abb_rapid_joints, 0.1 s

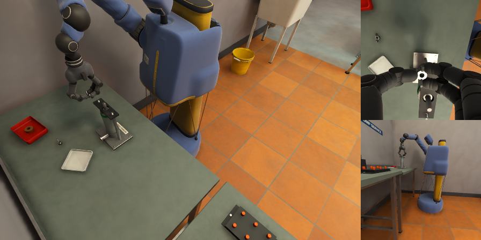R joints 141 9 -109 110 -61 44 6, 569 130 1028, 0 0 -100, -99 -15 0, 7, tips 0 -17 158, 15 13 160, -15 12 160. Torso joints 450. Base. Camera 689 933 1697, -42 -50 -76, -79 61 4
MoveAbsJ [141.5,8.8,-109.1,110.5,-61.0,43.7,5.9], vmax, fine, tool0;
g_MoveTo 7.1;
Set_thumb [0.0,-17.1,158.1];
Set_index [15.2,12.9,159.9];
Set_middle [-15.2,12.2,159.8];
Set_torso [450.4];
Set_base [0.0,0.0,0.0];

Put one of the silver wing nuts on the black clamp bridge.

MoveAbsJ [142.3,7.1,-106.8,109.6,-61.2,45.3,8.3], vmax, fine, tool0;
g_MoveTo 0.0;
Set_thumb [0.0,-12.6,156.4];
Set_index [15.2,8.3,157.8];
Set_middle [-15.2,7.7,157.8];
